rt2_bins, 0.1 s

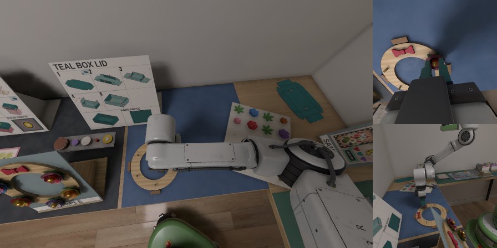R 567 340 43, 0 0 -100, 57 -82 0, 21. Base. Head 29 66. Camera 495 224 575, 36 20 -91, 48 -88 0

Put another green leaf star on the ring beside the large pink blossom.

0 136 124 130 128 128 129 90 128 128 128 128 128
